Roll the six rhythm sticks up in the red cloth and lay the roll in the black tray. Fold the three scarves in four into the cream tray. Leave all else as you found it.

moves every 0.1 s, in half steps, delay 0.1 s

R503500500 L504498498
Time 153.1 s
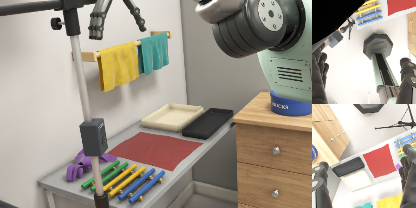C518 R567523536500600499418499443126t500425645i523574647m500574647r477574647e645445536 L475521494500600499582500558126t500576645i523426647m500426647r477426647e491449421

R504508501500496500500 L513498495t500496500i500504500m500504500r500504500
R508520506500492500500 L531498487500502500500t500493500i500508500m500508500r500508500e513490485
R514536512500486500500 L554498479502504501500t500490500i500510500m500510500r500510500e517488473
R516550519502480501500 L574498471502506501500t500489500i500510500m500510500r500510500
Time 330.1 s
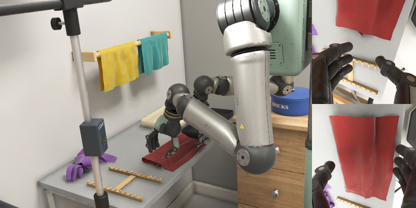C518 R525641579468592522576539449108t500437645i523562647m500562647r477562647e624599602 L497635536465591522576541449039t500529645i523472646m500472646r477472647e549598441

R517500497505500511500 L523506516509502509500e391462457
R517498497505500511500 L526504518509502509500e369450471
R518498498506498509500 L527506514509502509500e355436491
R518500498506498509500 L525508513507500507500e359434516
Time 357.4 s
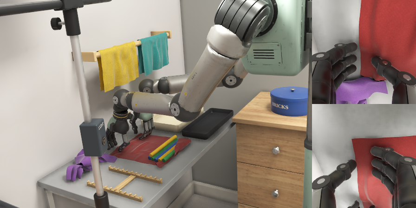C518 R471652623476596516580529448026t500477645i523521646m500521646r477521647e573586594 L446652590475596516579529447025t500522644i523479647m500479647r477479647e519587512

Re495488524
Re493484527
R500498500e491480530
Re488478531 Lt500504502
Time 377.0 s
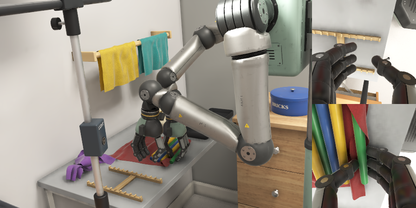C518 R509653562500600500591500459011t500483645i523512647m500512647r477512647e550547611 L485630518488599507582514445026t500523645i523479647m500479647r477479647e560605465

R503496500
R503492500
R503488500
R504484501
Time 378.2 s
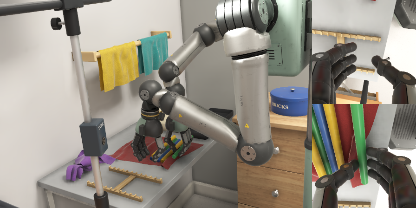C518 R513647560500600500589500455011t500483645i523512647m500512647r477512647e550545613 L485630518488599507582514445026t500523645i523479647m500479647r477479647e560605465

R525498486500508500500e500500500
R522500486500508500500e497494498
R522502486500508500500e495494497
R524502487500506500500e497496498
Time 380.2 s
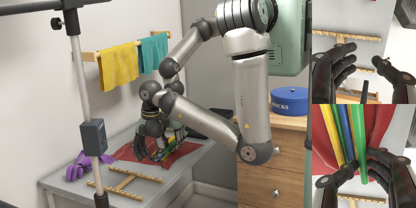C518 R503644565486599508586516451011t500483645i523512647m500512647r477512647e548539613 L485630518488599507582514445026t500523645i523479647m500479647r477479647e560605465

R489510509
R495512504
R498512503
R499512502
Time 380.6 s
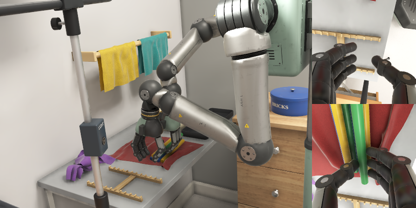C518 R500646566485599508586517452011t500483645i523512647m500512647r477512647e548540613 L485630518488599507582514445026t500523645i523479647m500479647r477479647e560605465

R500508500
R502502501
hold
hold
hold
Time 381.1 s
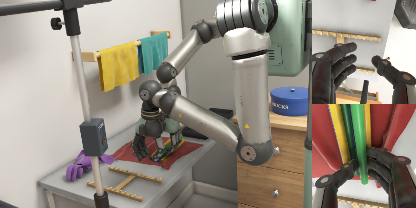C518 R500648566485599508586517452011t500483645i523512647m500512647r477512647e548541612 L485630518488599507582514445026t500523645i523479647m500479647r477479647e560605465

hold
R503500500
R502500501501500498500
R500502500500500497500
R500502500498500496500
R500504500498500496500
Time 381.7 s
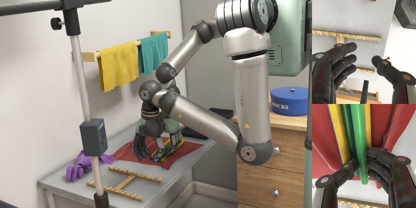C518 R500649566487599508586515452011t500483645i523512647m500512647r477512647e548542612 L485630518488599507582514445026t500523645i523479647m500479647r477479647e560605465

R500502503498500496500
R502502501497500498500
hold
R502500501
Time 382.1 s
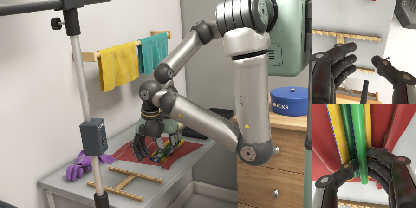C518 R500650567489599506587512451011t500483645i523512647m500512647r477512647e548542611 L485630518488599507582514445026t500523645i523479647m500479647r477479647e560605465

hold
hold
hold
Rt500505498i500498499m500497499r500498499
Rt500501500i500499500m500499500r500499500
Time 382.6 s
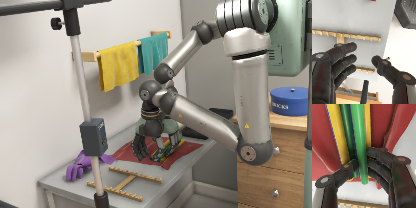C518 R500650567489599506587512451011t500483645i523512647m500512647r477512647e548542612 L485630518488599507582514445026t500523645i523479647m500479647r477479647e560605465

Rt500499500i500501500m500501500r500501500
hold
Rt500499500i500501500m500501500r500502500
Ri500502500m500502500
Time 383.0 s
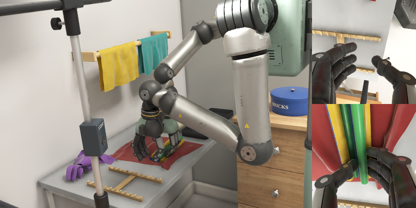C518 R500650567489599506587512451014t500481645i523513647m500513647r477513647e548542612 L485630518488599507582514445026t500523645i523479647m500479647r477479647e560605465

Rt500498500i500502500m500502500r500502500
Rt500499500
Rt500500499i500503500m500503500r500503500
Rr500502500
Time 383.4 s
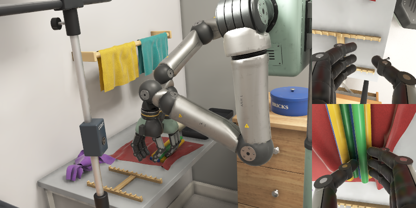C518 R500650567489599506587512451017t500480645i523515647m500515647r477515647e548542611 L485630518488599507582514445026t500523645i523479647m500479647r477479647e560605465

Rt500501500
Rm500501499
hold
hold
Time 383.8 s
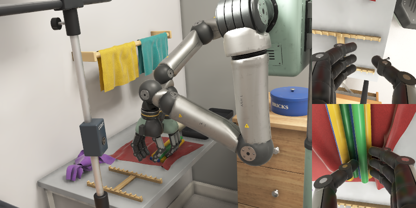C518 R500650567489599506587512451018t500481645i523517647m500517647r477517647e548542611 L485630518488599507582514445026t500523645i523479647m500479647r477479647e560605465

R503496500
R503494500
R503490500
R503488500
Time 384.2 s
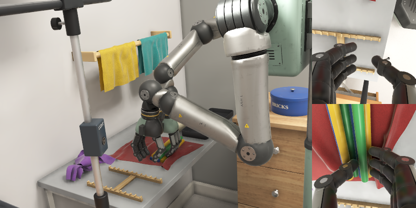C518 R500649567489599506587512451018t500481645i523517647m500517646r477517647e548542612 L485630518488599507582514445026t500523645i523479647m500479647r477479647e560605465

R503488500
R504486498
R504482498
R506478499
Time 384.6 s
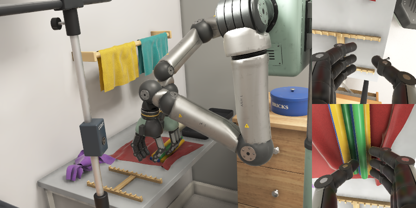C518 R500646566489599506587512452018t500481645i523517647m500517646r477517647e548541612 L485630518488599507582514445026t500523645i523479647m500479647r477479647e560605465

R506474499
R506474499501500498500
R504476501
R503482500
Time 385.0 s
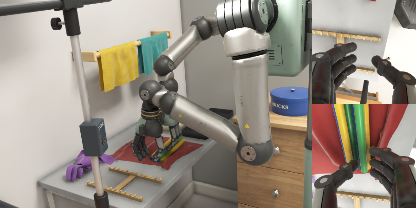C518 R501641566490599506587512451018t500481645i523517647m500517646r477517647e548538613 L485630518488599507582514445026t500523645i523479647m500479647r477479647e560605465

hold
hold
hold
Lt500512501i500504501m500504501r500504501
Lt500515502
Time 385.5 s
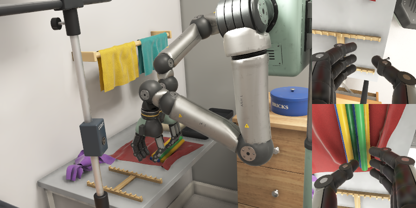C518 R501640566490599506587512451018t500481645i523517647m500517646r477517647e548537613 L485630518488599507582514445027t500524645i523479647m500480647r477480647e560605465

Lt500515502i500504501m500504501r500505501
Lt500515501i500506500m500506500r500506500
Lt500515500i500506499m500506499r500507499
Lt500515499i500507499m500507499r500506499
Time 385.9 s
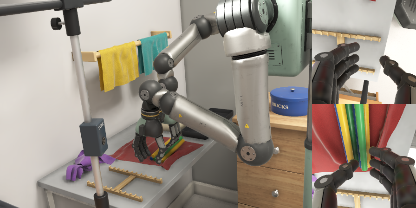C518 R501640566490599506587512451018t500481645i523517647m500517646r477517647e548537613 L485630518488599507582514445038t500540647i523485648m500485648r477485648e560605465

Lt500512499r500504499
Lt500509499
Lt500507500
Lt500505500
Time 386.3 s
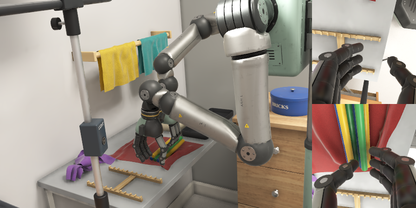C518 R501640566490599506587512451018t500481645i523517647m500517646r477517647e548537613 L485630518488599507582514445045t500553646i523490647m500490647r477490647e560605465

Lt500504500
Lt500504500
Rt500504501i500502500m500503500r500502500 Lt500504500
Rt500504500i500505501m500506501r500505501 Lt500504500
Rt500505500i500506501r500506501 Lt500504500
Rt500505499i500506501m500506501r500506501 Lt500504500
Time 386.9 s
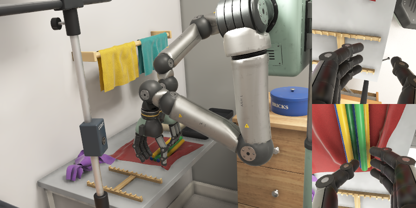C518 R501640566490599506587512451019t500484646i523520647m500521647r477520647e548537613 L485630518488599507582514445052t500560647i523490647m500491647r477490647e560605465

Ri500506501m500506501r500506501 Lt500504500
Ri500506501m500506501r500506501 Lt500504500
Ri500506501m500506501r500506501 Lt500504500
Rt500501500i500506501m500506501r500506501 Lt500505499
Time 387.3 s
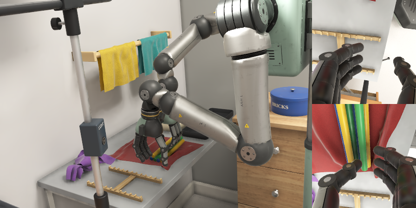C518 R501640566490599506587512451021t500488645i523526649m500527648r477526649e548537613 L485630518488599507582514445056t500565646i523490647m500491647r477490647e560605465

Ri500506501m500506501r500506501 Lt500505499
Ri500506501m500506501r500506501 Lt500505499
Ri500506500m500506500r500506500 Lt500505499
Ri500506500m500506500r500506500 Lt500505499
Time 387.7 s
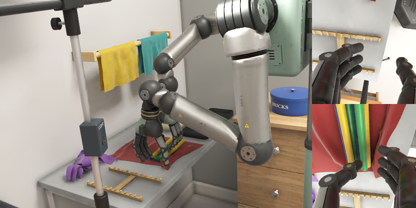C518 R501640566490599506587512451027t500488645i523533650m500534649r477533650e548537613 L485630518488599507582514445062t500570646i523490647m500491647r477490647e560605465

Ri500506500m500506500r500506500 Lt500505499
R504498501i500506500m500506500r500506500 Lt500505499
R515494510500502503500i500506500m500506500r500506500 L507498505t500505498
R527490524503502507500i500506500m500506500r500506500 L509500511502500501500t500506497
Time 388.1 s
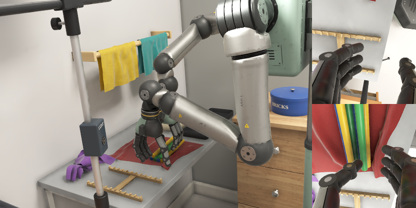C518 R501640566490599506587512451035t500488645i523541650m500541649r477541650e548537615 L485630518488599507582514445069t500577644i523490647m500491647r477490647e560605464

R542486537506502509500i500506500m500506500r500506500e525484544 L515500518502500504500t500507497
R554486545509504511500i500506500m500506500r500506500e528482547 L520500524
R560486547510504514500i500506499m500506499r500506499 L524502529502500504500t500505498
R560490543508504513500i500506499m500506499r500506499 L526506536504500505500t500507496
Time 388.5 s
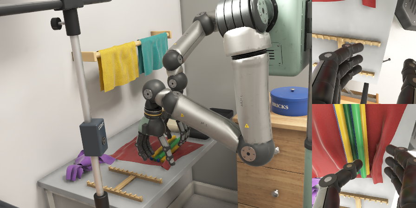C518 R509637573484598511585519450041t500489645i523547650m500547649r477547650e553534622 L487631522487599508582516445075t500583641i523490647m500491647r477490647e560604463

R555496534508504513500i500506499m500506499r500506499 L537508545506500509500t500507496
R547502523510504514500i500506499m500505499r500506499 L544508556509500511500t500504497
R543506516510504514500i500506499m500504500r500506499 L546510559509500511500
R541508512508502513500m500503500 L545512561509500511500
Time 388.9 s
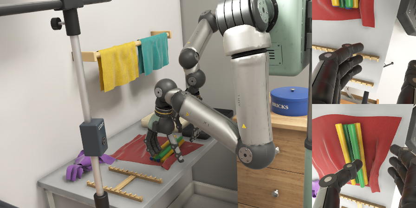C518 R521636581472594518580533450048t500488645i523555649m500555648r477554649e560535630 L496633534479597513581524446081t500590637i523490647m500491647r477490647e555603454

R537512509508502513500i500503500r500503500 L543516557510502514500t500502499
R536516508508504516500i500502500m500502500r500502500 L540520555511502515500
R532518503508502516500i500502500m500502500r500502500 L530520541513500516500
R526520498510500514500i500502500m500502500r500502500 L520518524515500518500t500499500
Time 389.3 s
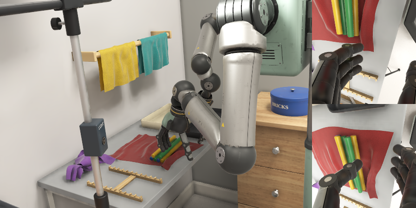C518 R528639584464590524575543450051t500489645i523559648m500557648r477558648e561538630 L504636544470594518578535447083t500591637i523490647m500491647r477490647e540600448

R520518497509500511500i500502500m500502500r500502500 L511518512513502516500t500499501
R513516495508500510500i500502500m500502500r500502500 L507516507511502512500
R511516495506500509500i500502500m500502500r500502500 L508516506512502511500t500501500
R512516496506500509500i500502500m500502500r500502500e485520472 L510514507510500510500t500499500
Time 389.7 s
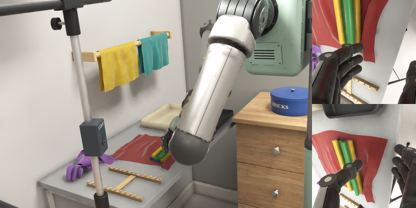C518 R532643583456585529571553453053t500489645i523561648m500559648r477560648e559545626 L506641548459588526572548451082t500591637i523490647m500491647r477490647e511587445

R511514495506500509500i500502500m500502500r500502500e478516465 L508516503508500510500
R512514494504500508500i500502500m500502500r500502500e471506455 L510518502508500510500
R512514494505502506500i500502500m500502500r500502500e455494442 L507518500508500510500t500499501
R512514494505500506500i500502500m500502500r500502500e449484420 L510516500506500509500t500498502
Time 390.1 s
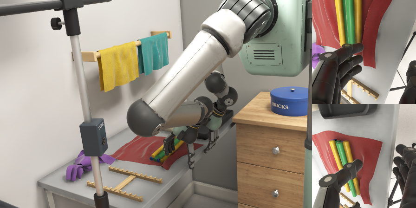C518 R534647582450580532567559456056t500489645i523564648m500562648r477563648e552548615 L507645549451581533567559455081t500590637i523490647m500491647r477490647e483567464

R511512495504500508500i500502500m500502500r500502500e446476410 L505516496506500509500
R506506499504502505500i500502500m500502500r500502500e466484434 L503510495503500507500t500502499
R503500500503502502500i500502500m500502500r500502500e485494470 L500502497t500502499
Ri500503499m500502499r500502499e498500496
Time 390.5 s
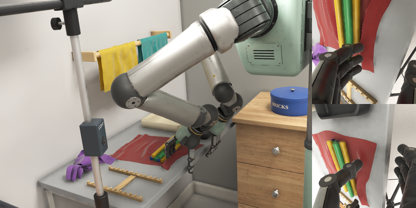C518 R535649581447577535564564458058t500489645i523566648m500564648r477565648e544545602 L506647549446576536564565458081t500589638i523490647m500491647r477490647e479559477

Rm500502499r500503499
Ri500503500m500502500
Ri500501500m500501500r500501500
Rt500501500i500501500r500501500 Lt500501500
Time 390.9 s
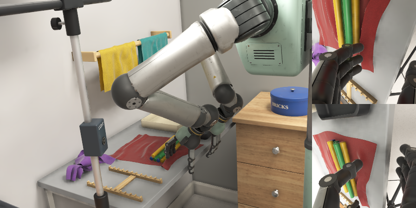C518 R535649581447577536564564458061t500489645i523570648m500567648r477568647e544545601 L507647549446577535564564457082t500590637i523490647m500491647r477490647e479560476

Ri500503499m500501500 L503500502
Ri500503499r500501500
Rt500501499r500501500 L503498500t500499500
Ri500502500m500501500r500501500 Lt500501500
Rm500502500r500501500
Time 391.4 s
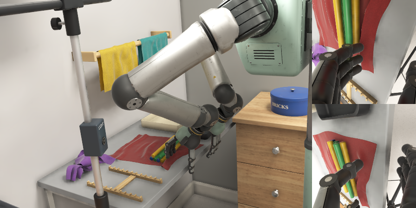C518 R535649581447577536564564458061t500490644i523573647m500569648r477570647e544545601 L507647549446577535564564457083t500591637i523490647m500491647r477490647e479560476

R503500500i500501500r500501500 L503500500
R501502498m500502500r500501500 L500504500
R500506497m500502500r500502500 L500508500
R500508497m500503499 L500510500
R500506497r500502500 L500510500
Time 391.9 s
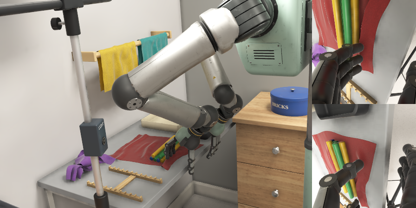C518 R535650581447577536564564457064t500491644i523574647m500572647r477573647e544546601 L506649549446577535564564457083t500591636i523490647m500491647r477490647e479561476

R498506496t500501500 L498510499
R498508496 L501510498
R500508497 L501510498e498496506
R500506497e505504511 L500510500e498496503
